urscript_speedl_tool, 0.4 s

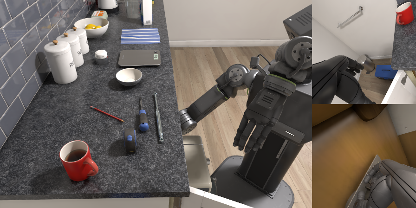R -146 789 409, 37 32 -87, -93 18 -33, 10, tips 14 23 90, 14 55 92, 5 37 62, -8 34 56, -18 33 50. L 222 404 378, 0 100 0, 69 0 72, 81, tips 13 10 103, 18 -89 104, 3 -90 105, -11 -90 102, -24 -88 86. Camera 1133, 0 64 77, 100 0 0

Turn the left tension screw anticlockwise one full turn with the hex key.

speedl(in_tool([-0.001, 0.002, 0.004, 0.00, 0.00, 0.00]), a=5) # right
rq_move(217) # right
set_thumb([0.000, 0.000, 0.000]) # right
set_index([-0.001, 0.001, -0.003]) # right
set_middle([0.000, 0.000, 0.000]) # right
set_ring([0.000, 0.000, 0.000]) # right
set_little([0.000, 0.000, 0.000]) # right
speedl(in_tool([0.000, 0.000, 0.000, 0.00, 0.00, 0.00]), a=5) # left
rq_move(0) # left
set_thumb([0.000, 0.000, 0.000]) # left
set_index([0.000, 0.000, 0.000]) # left
set_middle([0.000, 0.000, 0.000]) # left
set_ring([0.000, 0.000, 0.000]) # left
set_little([0.000, 0.000, 0.000]) # left
